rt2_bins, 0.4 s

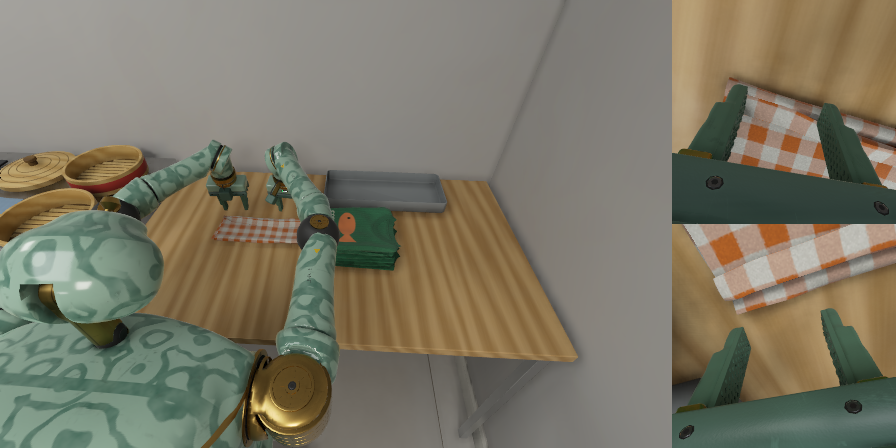R 752 -115 52, 19 0 -98, 8 100 1, 55. L 747 64 53, 20 1 -98, 9 -100 0, 55. Base. Camera -16 -305 700, 73 4 -68, 7 -100 1

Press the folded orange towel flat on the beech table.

0 120 122 128 137 134 75 147 121 133 127 119 134 181 148 128 128 128
